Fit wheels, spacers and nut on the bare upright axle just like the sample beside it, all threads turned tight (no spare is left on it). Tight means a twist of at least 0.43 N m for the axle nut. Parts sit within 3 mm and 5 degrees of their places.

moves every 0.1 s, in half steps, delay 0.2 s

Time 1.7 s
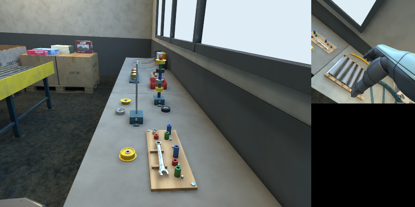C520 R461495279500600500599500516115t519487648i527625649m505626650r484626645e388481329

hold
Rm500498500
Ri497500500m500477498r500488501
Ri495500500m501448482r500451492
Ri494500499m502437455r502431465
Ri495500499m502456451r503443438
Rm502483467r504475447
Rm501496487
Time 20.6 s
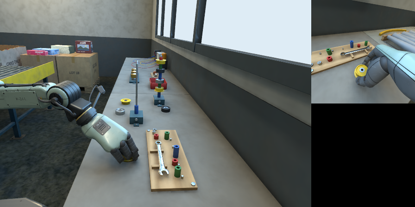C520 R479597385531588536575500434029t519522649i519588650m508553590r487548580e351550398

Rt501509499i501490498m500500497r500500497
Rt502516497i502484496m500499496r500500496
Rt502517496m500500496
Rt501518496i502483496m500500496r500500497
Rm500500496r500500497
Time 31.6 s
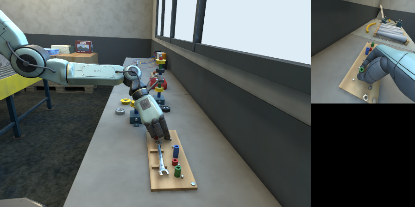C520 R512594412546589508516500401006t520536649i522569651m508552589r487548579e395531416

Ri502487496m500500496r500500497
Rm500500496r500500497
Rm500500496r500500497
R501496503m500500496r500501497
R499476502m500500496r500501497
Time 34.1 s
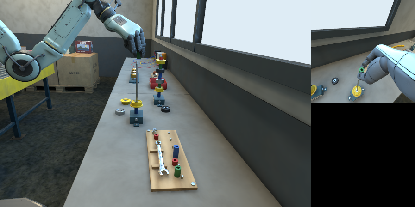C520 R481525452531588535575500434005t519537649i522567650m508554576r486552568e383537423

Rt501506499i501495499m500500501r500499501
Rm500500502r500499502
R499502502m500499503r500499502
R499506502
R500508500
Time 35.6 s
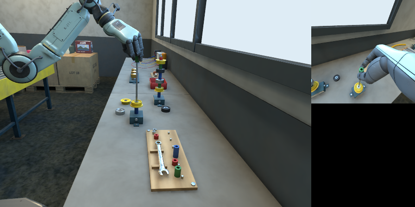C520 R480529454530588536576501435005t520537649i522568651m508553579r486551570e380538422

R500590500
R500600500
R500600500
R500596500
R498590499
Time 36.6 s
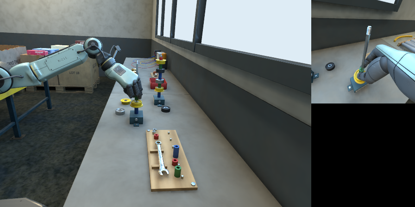C520 R480571454530588536576501435005t520537649i522568651m508553579r486551570e363546414

Rm500499501r500500501
Rt500504499i500496499m500500501
R500500500t500501500i500499500
R500502500t500499500i500501500m500501499r500500499
hold
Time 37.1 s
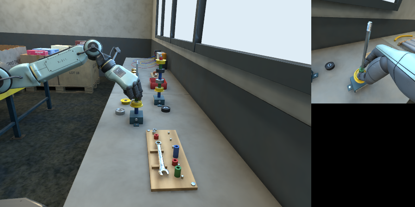C520 R480572454530588536576501434005t520536648i522568651m508553579r486551570e363546413

R500502500t500499500
Rt500499500i500501500
Rt500497500i499503500
Rt500494500i499508500m500500502r500499503
Rt500493500i498511499r500499506
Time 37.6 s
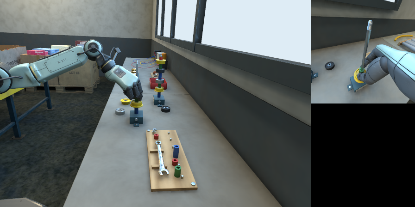C520 R480572454530588536576501434008t520535649i522570651m508554578r486551569e363547413

Rt500496500m500497506r500499507
Rt500499500m500499505r500499506
R493490495i500502500m500500503r500499504
R480474484t500497500i500504500m500500503
R458476486498506499500t500493500i500507500m500500503r500500501
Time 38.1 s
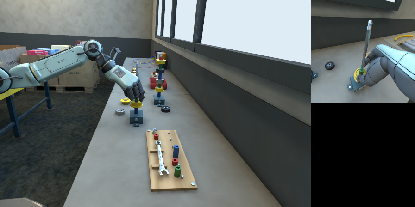C520 R480572454530588536576501434020t520528649i520581650m508552584r487549577e362547413

R430494505497516503500t500490500i499510500r500500501
R415520528496518505500t500489500i499511500m499500503
R420540547494516504500t500489500i500511500
R436556557497514503500t500489500i500510500m500500502
R455566562503510499500t500489500i500510500
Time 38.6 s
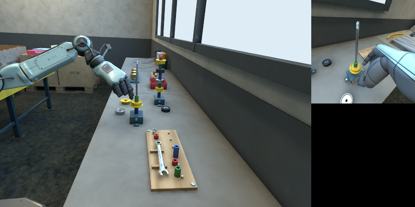C520 R465570454532589531569500428035t519518649i519593650m508552588r487548580e354549412

R471562555503504497500i500508500
R482546542503502497500t500497500
R491526524503500497500
R496510509
hold
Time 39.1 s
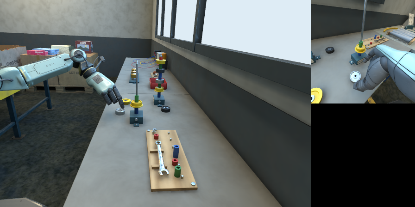C520 R454585469536589529563499422056t519504649i519607650m508552590r487548580e350549414

hold
R504512501t500502500i500498500
R507522505t500505500i500495500
R512530509t500505500i500495500
R514534509t500505500i500495500
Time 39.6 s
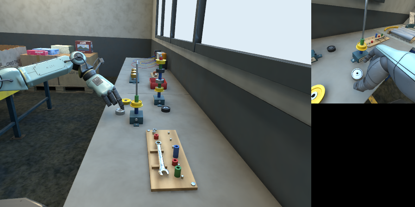C520 R454588470537588529563500423056t519505649i520607650m508552590r487548580e350549414

R510530508t500504500i500495500
R508522507502500501500t500504500i500495500
R505514504t500504500i500495500
R502508501t500504500i500495500
Rt500504500i500495500
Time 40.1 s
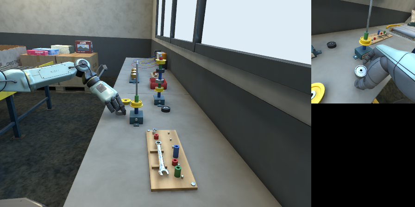C520 R457596472536588530563500423044t519512649i520599650m508552590r487548580e352548416

Rt500504500i500495500
Rt500504500i500495500
Rt500504500i500495500
Rt500504500i500495500
Rt500504500i500495500
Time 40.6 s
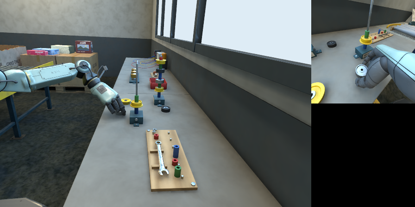C520 R457597473536588530563500423034t519518649i520591650m508552590r487548580e353548416

Rt500504500i500495500
Rt500504500i500495500
Rt501504499
Rt501510498i501491498m500500497r500500497
Rt501516497i502485496m500499496r500500496
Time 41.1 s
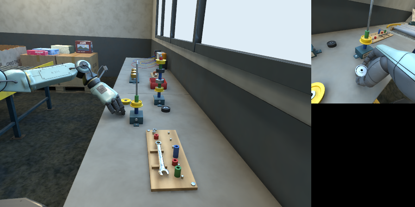C520 R457597473536588530563500423027t519522649i520585650m508552590r487548580e353548416

Rt501516497i502484496m500500496
Rt501518497i502483496m500500496r500500497
Rm500500496r500500497
R502496501m500500496r500500497
R502476501m500500496r500501497
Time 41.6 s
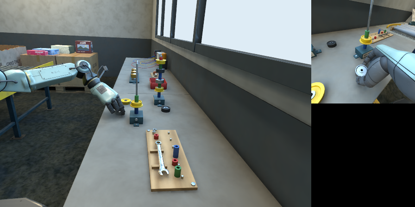C520 R457597473536588530563500423025t519524648i520584650m508552584r487548575e353548416

R500454500m500500496r500501497
R503430497500498500500
R508410497501494498500m500501497r500501497
R510402495501492496500
R513400494503492497500
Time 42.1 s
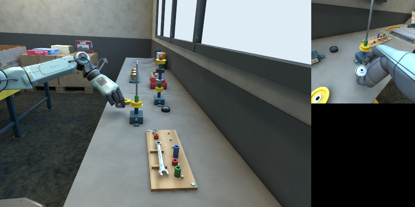C520 R458585472536588531564500424025t519524649i520584650m508552578r487550570e353548416

R513400494503492497500m500501499r500502499
R513402494503492497500
R514404490503494497500
R518402487503496497500
R520402486504498495500
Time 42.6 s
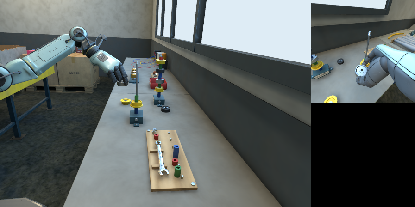C520 R461557471536586536570500429026t519524649i520584650m508554576r487552568e357547418

R522406483504498495500
R527410474501498498500
R537418465497496501500
R551442455493494506500
R558470447490492509500
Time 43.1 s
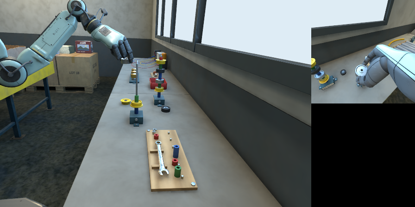C520 R467530465537584539572500431026t519524649i520584650m508554576r487552568e368543424

R549492455491494507500
R533506470
R516506485
R503502497500500500500
hold
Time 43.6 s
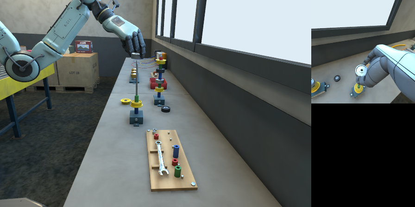C520 R480526454530588535575500434026t519524649i520584650m508554576r487552568e382537423

hold
hold
R500502500
R498506499
R498510499
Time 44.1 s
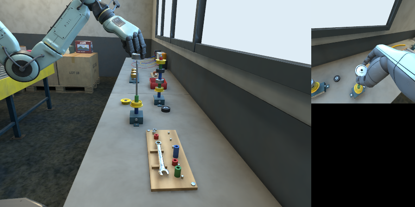C520 R480526454530588536575500434026t519524649i520584650m508554576r487552568e382537423

R500510500
R500510500
R500510500
R500506500
hold
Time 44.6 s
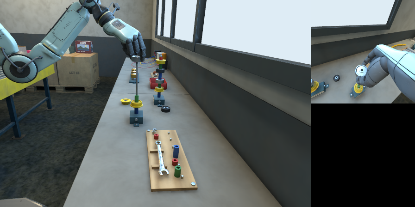C520 R480529454530588535576500434026t519524649i520584650m508554576r487552568e380538422

hold
R500518500
R500538500
R498560499
R498576499
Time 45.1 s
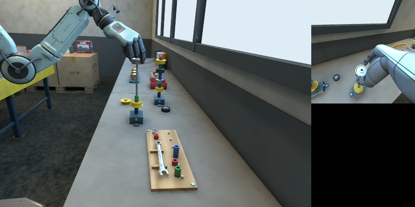C520 R480532454530588535575500434026t519524649i520584650m508554576r487552568e379539422

R500584500
R500584500
R500582500
R498576499
R498558499
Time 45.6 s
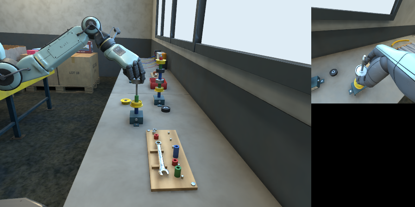C520 R480554454530589535576501434026t519524649i520584650m508554576r487552568e369544417

R500536500
R500518500
hold
hold
hold
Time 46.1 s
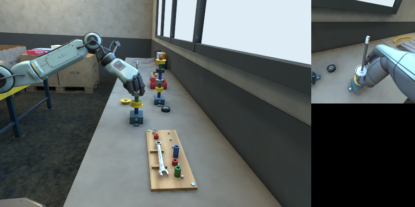C520 R480566454530588536575500434026t519524649i520584650m508554576r487552568e364546414

R500500500t501509499i501492499
R500502500t500501500i500499500
Rt500499500i500501500
hold
Rt500499500
Rt500499500i500501500
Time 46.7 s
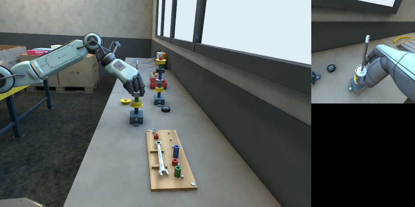C520 R480566454530588536575500434029t519522649i519586650m508554576r487552568e364546414

Rt500495500i500505500m500500501r500500501
Rt501492500i500510500m500499506r500498505
Rt501494500i500509500m500498509r500499506
Rt501498500m500498509r500499506
Rm500500507r500499506
R494492493t500502500i500499500r500498505
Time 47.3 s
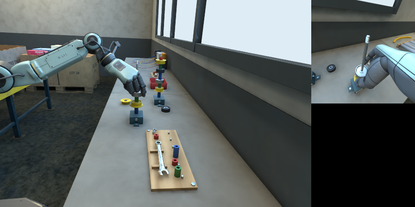C520 R480566454530588536575500434040t519515649i519596650m508552583r487551573e364546414

R484476481i500499500m500501503r500498504
R486470458497500501500r500499502
R500480432497502503500
R521498416496502505500
R539516414496500505500
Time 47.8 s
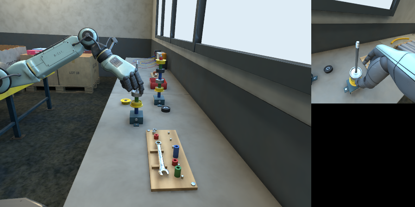C520 R477561447530589534575500434039t520516649i519596650m508553589r487548580e363547413

R548528413497500503500
R550532414496500500500
R552530415496500500500
R552530415
R552532415
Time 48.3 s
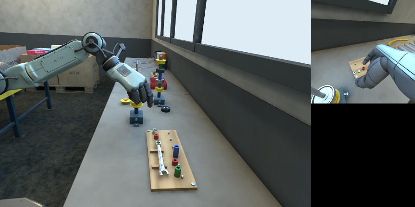C520 R489567423527591532576500434038t520517649i519596650m508553590r487548580e367546407

R552532413
R550532414
R550530414501500496500
R552530415504500495500
R550530418504500495500
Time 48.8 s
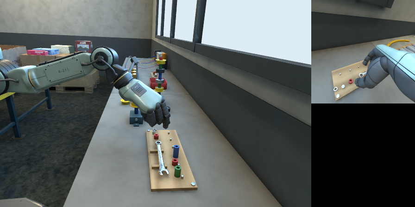C520 R503576399527591532576501435038t520517649i519596650m508553590r487548580e377543400

R544526429504502495500
R531520447504502495500
R518512470502500494500
hold
hold
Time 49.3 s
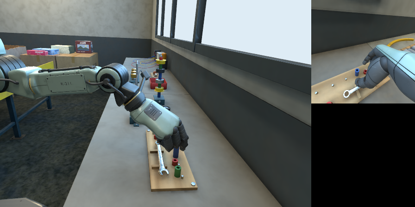C520 R514583380530588536576501435038t520517649i519596650m508553590r487548580e386537392

hold
R500500500
R504506501t500503500i500496500
R506514507t500505500i500495500
R508524512i500495500
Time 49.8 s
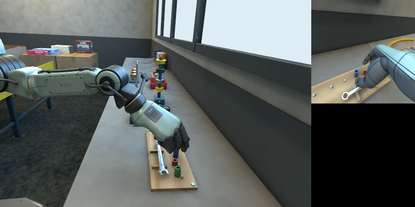C520 R515583380531588536576500435038t520517649i519595650m508553590r487548580e387537391

R512532513t500504500i500494500
R512532513t500504500i500494500
R510528512t500504500i500494500
R507520509t500504500i500494500
R502510505t500504500i501494500
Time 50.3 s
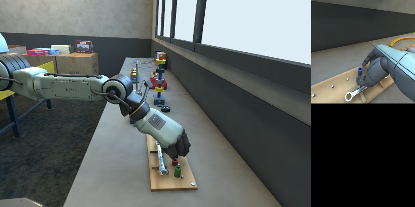C520 R517591383531588536576500435027t519523649i520586650m508553590r487548580e389536392

R501504503t500504500i501494500
Rt500505500i501494500
Rt500505500i501494500
Rt500505500i501494500
Rt500505500i500494500
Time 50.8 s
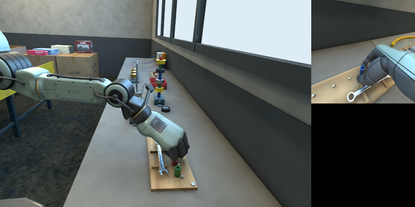C520 R518593384531588536576500435016t520530649i521577650m508553590r487548580e391535393

Rt500505500i500494500
Rt500505500i501494500
Rt499505500i500499500
Rt500502499i501496499
Rt500505498i501492497m500500498r500500499
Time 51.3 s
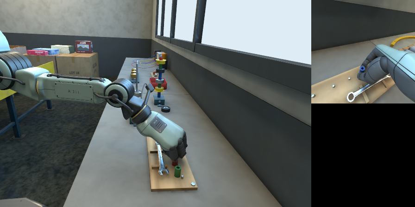C520 R518593384531588536576500435006t520536649i522570651m508553590r487548580e390535393

Rt501509497i502488496m500499496r500500496
Rt501511497i502488496
Rm500500496r500500496
Rm500500496r500500497
Rm500500496r500500497
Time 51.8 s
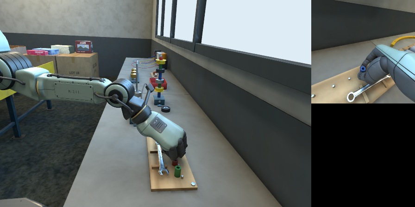C520 R518593384531588536576500435003t519538648i522568650m508552586r487548576e390535393

Rm500500496r500501497
hold
R497488501t502510498m500500496r500501497
R497468503
R492448516m500501497r500501497
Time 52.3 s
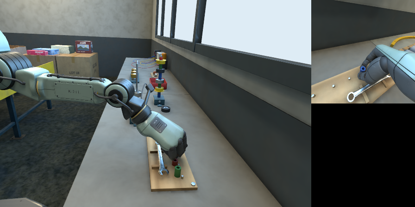C520 R518593384531588536576500435003t519538648i522568650m508552580r487549571e390535393

R483430534t501509498i501491497
R473426550503500499500t500505498i500495498m500501499r500502498
R469430559t499496501i499506502m499499513r500498512
R481458538t499499502i499503503
R495486513t500501501
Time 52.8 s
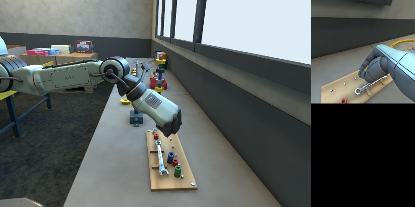C520 R514576392532588536576500434000t520545647i523560648m508553577r487551568e386538396

Rt500504501i500497500m500501503
R501500498500500500500t500505500
Rt500505500
R499500502t500502499i500497499
Rt500504498i501495498m500500497r500500497
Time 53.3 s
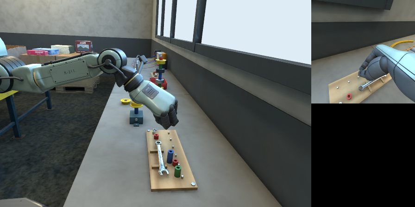C520 R512572395532588536575500434000t520546649i522563651m508553590r487548580e384539397

Rm500500496r500500496
R500502494t500503499i500497499r500500497
R501508479t500494501i499507502m500499500r500500501
R505514465t500480501i498522501m500500503
R506518455499500502500t500474500i497528500r500500503
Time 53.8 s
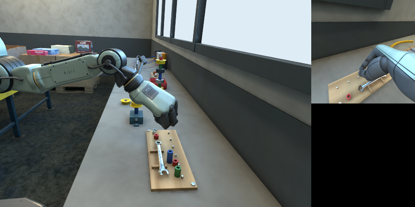C520 R512573395532588536576500434000t519547648i522563650m508553586r487548576e384539397

R506518451i498522498m500500502
R505520448m500500501
R505520453
R504516461
R502510471
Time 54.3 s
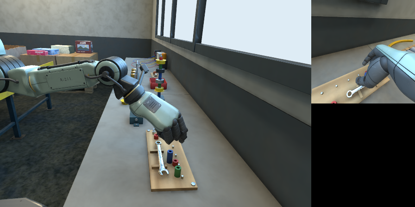C520 R514578382531588536576500435032t519521648i519592650m508552589r487548580e386538393

R501506485
hold
hold
R499510502t500501500i500499500
R497522501t500505500i500496500
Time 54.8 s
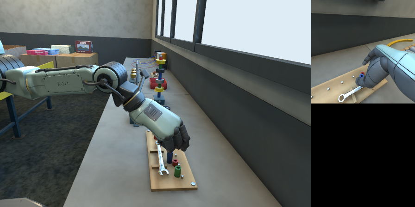C520 R514580377531588536576500435034t519520648i519593650m508553589r487548580e387537390

R496530500t500505500i500495500
R494532500t500504500i500495500
R494530500t500504500i500495500
R496524500i500495500
R498516499t500503500i500495500
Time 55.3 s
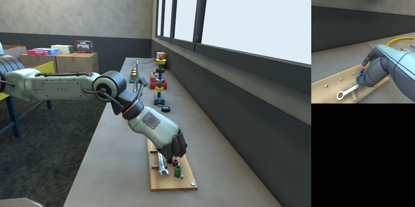C520 R513587377531588536576500435026t519525648i520588650m508552589r487548580e386538390

R498510499t500503500i500495500
Rt500504500i500495500
Rt500504500i501495500
Rt500504500i501495500
Rt500504500i501495500
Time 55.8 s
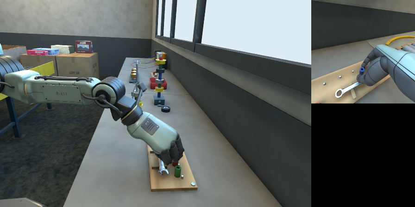C520 R513590377531588536576500435017t520530649i520580650m508553589r487548580e385538390

Rt500504500i500495500
Rt500504500i500495500
Rt500504500i500495500
Rt500504500i501495500
Rt500504500i501494500
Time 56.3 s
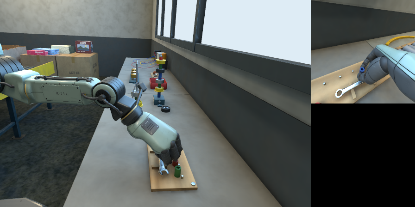C520 R513590377531588536576500435007t520536649i521572650m508553589r487548580e385538390

Rt500503499i501497499
Rt500507498i501493497m500500497r500500497
Rt501511497i502489496m500500496r500500496
Rt501511497m500500496
Rt501512497m500500496r500500497
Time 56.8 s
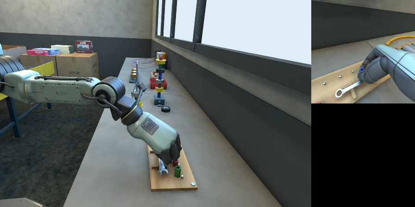C520 R513590377531588536576500435004t520538649i522569650m508553588r487548578e385538390

R500496500m500500496r500500497
R499476504i501489496m500500496r500500497
R496454509m500500496r500501497
R488436527m500500496r500501497
R480426546
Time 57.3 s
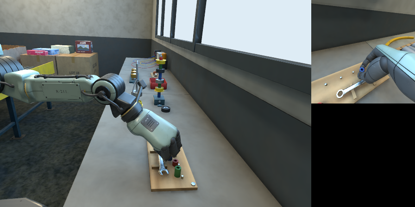C520 R512587377531588536575500434003t520538649i522569650m508553581r487549573e385538391

R477424562m500501497r500501497
R473426567
R473428571
R472430573r500502499
R472434573
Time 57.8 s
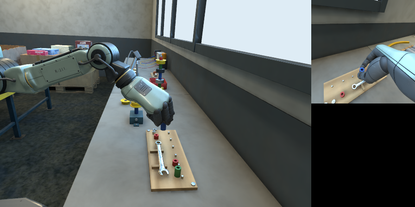C520 R506566392532588535575499434004t520538649i522569650m508554576r487550568e380541396

R472432575
R471434577499498502500
R473434577499498504500
R471434577
R471436577
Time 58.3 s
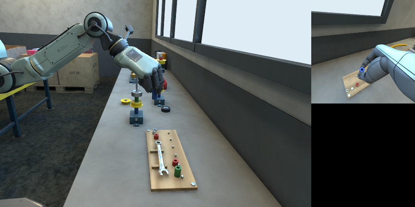C520 R498548412531588535575499434004t520538649i522569650m508554576r487552568e379541403

R468438578
R468438580
R465440581
R465444581
R463452580
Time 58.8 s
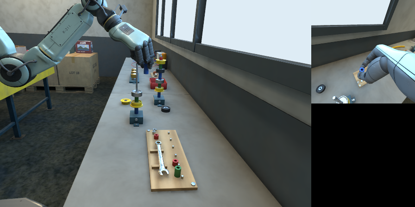C520 R489530433531589535575500434004t520538649i522569650m508554576r487552568e383539412

R464464578502500501500
R471484564
R481500544
R492504522500498500500
hold
